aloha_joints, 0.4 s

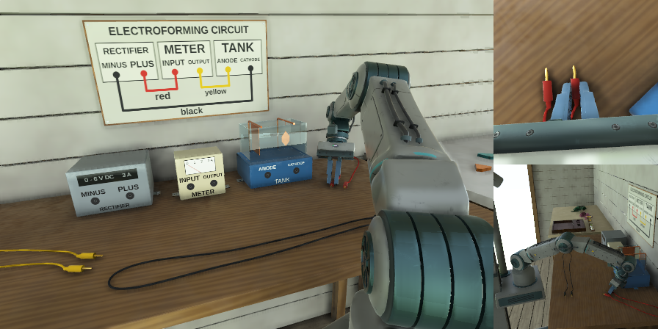R joints 44 60 12 53 -3 95 -163, 531 -348 15, -28 36 -89, 79 61 1, 11. Torso joints 455. Base. Camera -65 273 347, 84 -45 -31, -48 -87 -5
[0.771, 1.039, 0.216, 0.921, -0.048, 1.651, -2.842, 0.10, 0.455, 0.000, 0.000, 0.000]

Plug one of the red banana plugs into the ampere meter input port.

[0.789, 0.866, 0.221, 1.114, 0.066, 1.589, -2.632, 0.00, 0.455, 0.000, 0.000, 0.000]
